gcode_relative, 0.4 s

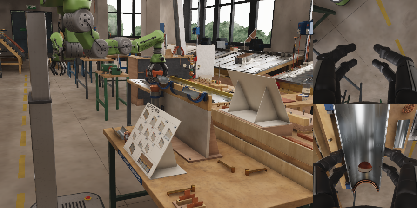R 606 43 378, 1 0 -100, -100 0 -1, 67, tips 18 -43 146, 18 40 146, -18 40 146, -18 -42 146. L 32 591 351, 0 0 -100, -82 57 0, 33, tips 19 24 146, 18 -25 147, -18 -24 147, -18 24 147. Base. Camera -137 -1767 647, 37 90 -22, 93 -37 2

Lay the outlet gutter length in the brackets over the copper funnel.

T1 G91 G1 X-0.6 Y1.4 Z-4.5 A0.0 B0.0 C0.0 S52.3
T2 G91 G1 X0.0 Y0.0 Z0.0 A0.0 B0.0 C0.0 S33.3
